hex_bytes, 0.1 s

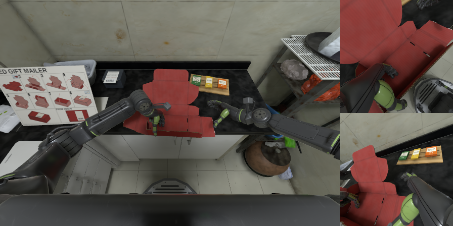R 200 544 370, -84 53 -6, 5 20 98, 96, tips 15 -36 107, 21 129 107, 4 131 108, -13 131 104, -31 125 84. L -58 585 312, 6 88 -48, -28 -44 -85, 70, tips 15 -4 124, 24 -89 126, 6 -88 124, -10 -40 67, -21 -39 60. Base. Head 0 55. Camera 1413, 0 82 57, 100 0 0

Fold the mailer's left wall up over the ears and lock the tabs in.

7F48288207E184885000080080080080080080080080080080080080080080080080080080080080080025F800800800800800800800800800800800800800800800800800800800800
